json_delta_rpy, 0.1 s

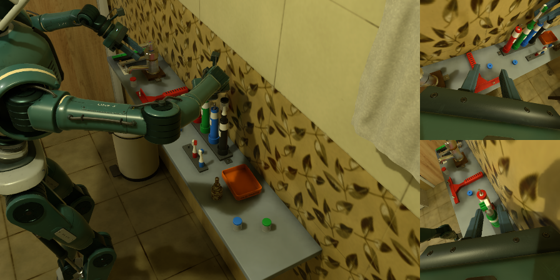R 588 -95 196, 22 69 -69, 95 -31 -1, 29. L 460 192 225, 62 -45 -65, -59 -81 0, 40. Camera 48 -1097 1003, 36 65 -67, 88 -48 0

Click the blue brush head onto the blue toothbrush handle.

{"right": {"position": {"x": -2.2, "y": -6.9, "z": 16.7}}}
